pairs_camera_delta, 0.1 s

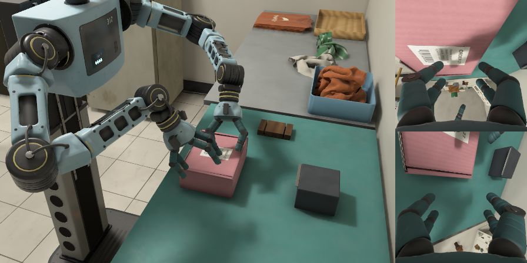R 7 84 993, 54 74 40, 83 -39 -40, 90, tips 19 -54 131, 19 53 131, -19 53 131, -19 -53 131. L 86 44 1124, -7 99 -9, 97 4 -25, 61, tips 18 38 131, 19 -39 131, -19 -38 131, -19 38 131. Base. Camera 767, 0 -83 -55

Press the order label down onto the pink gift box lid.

R: position x=-1 y=-1 z=+1 thumb thumb_x=+0 thumb_y=+0 thumb_z=+0 index index_x=+0 index_y=+0 index_z=+0 middle middle_x=+0 middle_y=-1 middle_z=+0 ring ring_x=+0 ring_y=-1 ring_z=+0 | L: position x=-26 y=-5 z=+12 rotation rx=+0.0 ry=+0.1 rz=+0.0 grip=-1 index index_x=+0 index_y=+1 index_z=+0 middle middle_x=+0 middle_y=+0 middle_z=+0 ring ring_x=+0 ring_y=+0 ring_z=+0 | base forward=+0 left=+0 turn_left=+0.0
